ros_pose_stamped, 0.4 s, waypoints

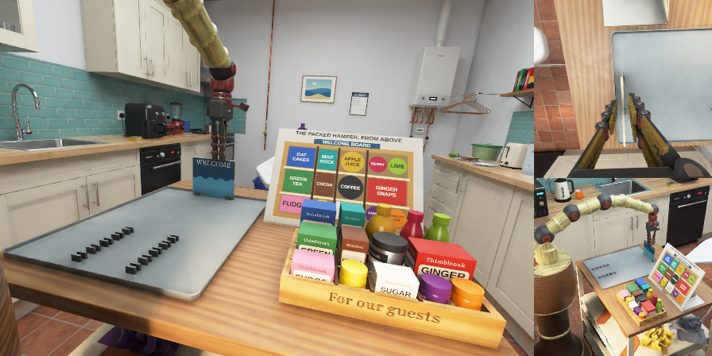R 849 -5 160, 0 0 -100, -100 -1 0, 21. Base. Camera 39 -360 288, 95 22 -22, 24 -97 7
pose: {position: {x: 0.8491, y: -0.0048, z: 0.1601}, orientation: {x: 0.712, y: -0.702, z: -0.001, w: 0.001}}
gripper: {position: 0.0214}
base: {forward: 0.0000, left: 0.0000, turn_left: 0.000}

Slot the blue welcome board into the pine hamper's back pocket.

pose: {position: {x: 0.8495, y: -0.0046, z: 0.1458}, orientation: {x: 0.716, y: -0.699, z: 0.001, w: -0.001}}
gripper: {position: 0.0005}
base: {forward: 0.0001, left: -0.0001, turn_left: 0.000}
